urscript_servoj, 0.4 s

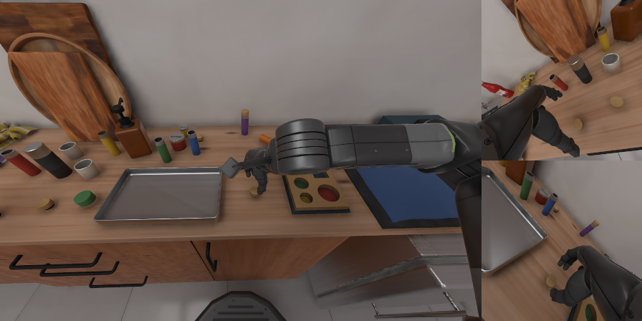R joints 106 34 -86 128 -114 84 -102, 414 -38 65, 0 0 -100, 95 31 0, 48, tips 15 16 125, 24 79 126, 6 78 125, -10 40 67, -21 39 60. L joints 97 106 -70 91 91 -73 -1, 346 653 109, -1 -1 -100, -97 -25 1, 96, tips 15 12 123, 24 -105 124, 6 -106 125, -10 -40 67, -21 -39 60. Torso joints 206. Base. Head 0 37. Camera 143 3 412, 71 0 -70, 0 -100 0
servoj([1.8560, 0.5923, -1.4971, 2.2414, -1.9976, 1.4713, -1.7778]) # right
rq_move(128) # right
set_thumb([0.015, 0.016, 0.125]) # right
set_index([0.024, 0.079, 0.126]) # right
set_middle([0.006, 0.078, 0.125]) # right
set_ring([-0.010, 0.040, 0.067]) # right
set_little([-0.021, 0.039, 0.060]) # right
servoj([1.6949, 1.8575, -1.2250, 1.5798, 1.5898, -1.2706, -0.0192]) # left
rq_move(0) # left
set_thumb([0.015, 0.012, 0.123]) # left
set_index([0.024, -0.105, 0.124]) # left
set_middle([0.006, -0.106, 0.125]) # left
set_ring([-0.010, -0.040, 0.067]) # left
set_little([-0.021, -0.039, 0.060]) # left
set_torso([0.206])
set_base([0.000, 0.000, 0.0000])
set_head([0.0000, 0.6498])

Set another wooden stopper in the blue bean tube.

servoj([1.8177, 0.5954, -1.5287, 2.2543, -2.0580, 1.4556, -1.7607]) # right
rq_move(156) # right
set_thumb([0.015, 0.024, 0.123]) # right
set_index([0.024, 0.074, 0.124]) # right
set_middle([0.006, 0.073, 0.124]) # right
set_ring([-0.010, 0.040, 0.065]) # right
set_little([-0.021, 0.039, 0.058]) # right
set_index([0.024, -0.106, 0.124]) # left
set_middle([0.005, -0.106, 0.125]) # left
set_base([0.000, 0.000, 0.0001])
